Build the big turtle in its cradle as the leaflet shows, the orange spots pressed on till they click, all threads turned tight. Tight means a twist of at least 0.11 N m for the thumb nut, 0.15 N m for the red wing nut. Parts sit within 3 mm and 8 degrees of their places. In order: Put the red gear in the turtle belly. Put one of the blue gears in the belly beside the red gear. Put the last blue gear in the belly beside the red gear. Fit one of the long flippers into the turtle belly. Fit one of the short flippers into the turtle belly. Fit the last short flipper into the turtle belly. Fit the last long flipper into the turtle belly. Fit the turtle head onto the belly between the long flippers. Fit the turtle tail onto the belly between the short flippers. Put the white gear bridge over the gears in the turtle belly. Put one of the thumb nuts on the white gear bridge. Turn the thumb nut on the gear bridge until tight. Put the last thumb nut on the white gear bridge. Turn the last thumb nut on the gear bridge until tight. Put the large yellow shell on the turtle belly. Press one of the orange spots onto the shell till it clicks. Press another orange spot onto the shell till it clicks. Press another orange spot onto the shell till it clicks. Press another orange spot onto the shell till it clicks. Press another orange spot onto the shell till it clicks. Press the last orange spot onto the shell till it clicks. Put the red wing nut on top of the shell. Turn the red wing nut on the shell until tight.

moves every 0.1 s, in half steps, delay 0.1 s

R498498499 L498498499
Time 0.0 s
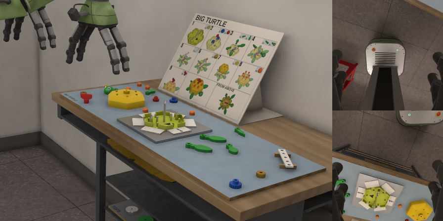C519 R460581563500600500417500556126t518426647i518574647m482574647r482426647e397546529 L405581619500600500583500444126t518574647i518426647m482426647r482574647e335534592

B502497497
B508489488
R501500498 L501500498 B515478477
B521467466
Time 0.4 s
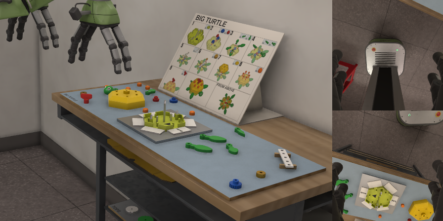C519 R463580561501600500418501558126t518426647i518574647m482574647r482426647e399546528 L409581618501600500582499442126t518574647i518426647m482426647r482574647e338534592

B526458457
B530452450
B533449447
B533448445
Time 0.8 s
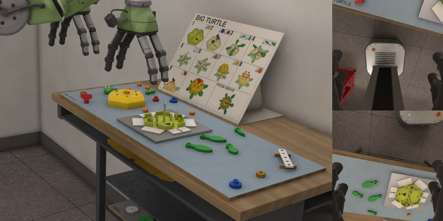C519 R488581543500600500427500568126t518426647i518574647m482574647r482426647e417546521 L443581608500600500573500432126t518574647i518426647m482426647r482574647e365534592

B531450447
B529454452
B525460459
B520469467
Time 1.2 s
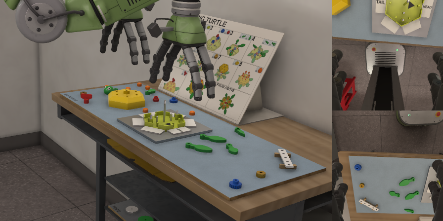C519 R512581520500600500438500579126t518426647i518574647m482574647r482426647e439546509 L477581590499600500562500421126t518574647i518426647m482426647r482574647e398534587

B513480478
B507491490
hold
hold
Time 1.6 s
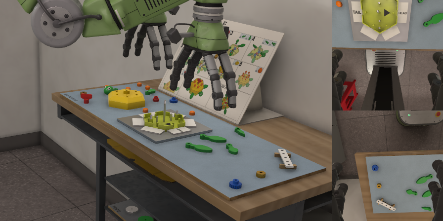C519 R520581510499600500443499582126t518426647i518574647m482574647r482426647e447546502 L489581583499600500557501418126t518574647i518426647m482426647r482574647e412534583

hold
hold
hold
hold
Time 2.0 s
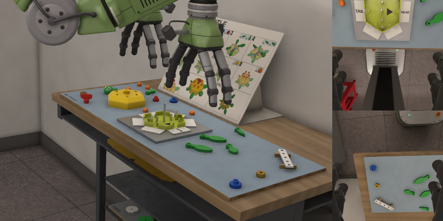C519 R519581512500600500443500582126t518426647i518574647m482574647r482426647e448546502 L488581584500600500557500418126t518574647i518426647m482426647r482574647e413534584

hold
hold
hold
hold
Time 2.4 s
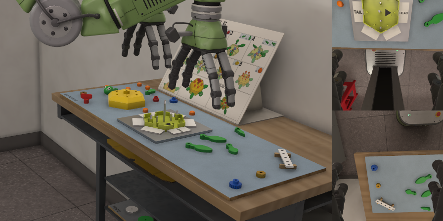C519 R520581511500600500443500582126t518426647i518574647m482574647r482426647e448546502 L489581583500600500557500418126t518574647i518426647m482426647r482574647e413534583

R498504501 L498504501
R500518500e502518501 L500518500e502518501
R501532498e500532500 L501532498e500532500
R499544498e500542500 L498544499e500542500
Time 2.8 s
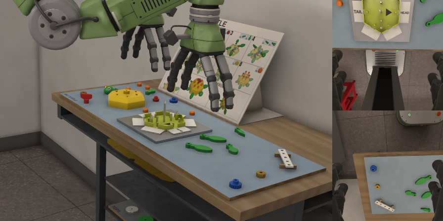C519 R519584511500600500443500582126t518426647i518574647m482574647r482426647e448547502 L488584584500600500557500418126t518574647i518426647m482426647r482574647e413535584

R498548499e500548500 L498548499e500546500
R496546501e500548500 L496548501e500546500
R496544501e500546500 L498542499e500544500
R496544501e500544500 L498542499e500544500
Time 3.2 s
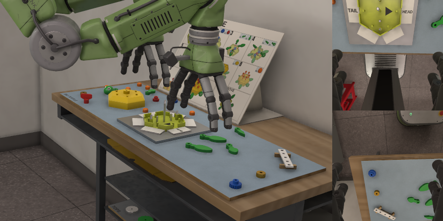C519 R519594511500600500443500582126t518426647i518574647m482574647r482426647e448557502 L488594584500600500557500418126t518574647i518426647m482426647r482574647e413545583

R498540499e500542500 L498542499e500544500
R498540499e500542500 L498540499e500542500
R498540499e500540500 L498538499e500542500
R498540499e500540500 L496540499e500542500
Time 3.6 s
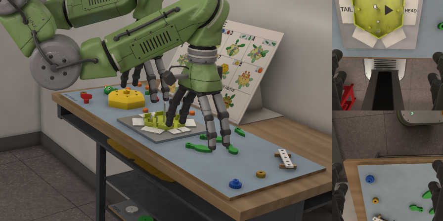C519 R519604511500600500443500582126t518426647i518574647m482574647r482426647e448567502 L488604584500600500557500418126t518574647i518426647m482426647r482574647e413554583

R498538499e500540500 L498538501e500540500
R498532501e500536500 L498532501e500536500
R498520501e502526499 L498520499e502528499
Re502512499 Le502514499
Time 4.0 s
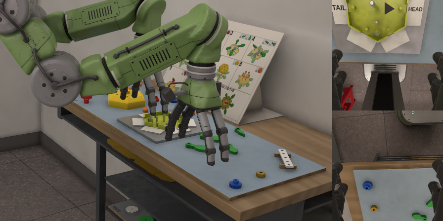C519 R519612511500600500443500582126t518426647i518574647m482574647r482426647e448576502 L488612584500600500557500418126t518574647i518426647m482426647r482574647e413563584

hold
hold
hold
hold
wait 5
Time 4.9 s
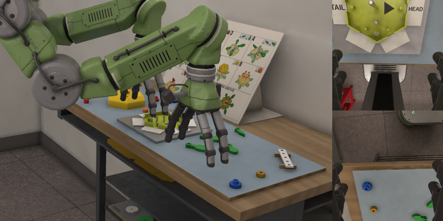C519 R519612511500600500443500582126t518426647i518574647m482574647r482426647e448577502 L488612584500600500557500418126t518574647i518426647m482426647r482574647e413565583

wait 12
R508498515501486498500t500501500i500499500m500499500r500501500 L507496510500498500500t500499500i500501500m500501500r500499500
R520498533503468497500t500507500i500494500m500494500r500506500 L520490524500496500500t500493500i500507500m500507500r500493500
R542496543506444493500t500512500i500488500m500488500r500512500 L540482542500492500500t500488500i500512500m500512500r500488500
R563496543508422492500t500511500i500489500m500489500r500511500 L555476557500490500500t500489500i500511500m500511500r500489500
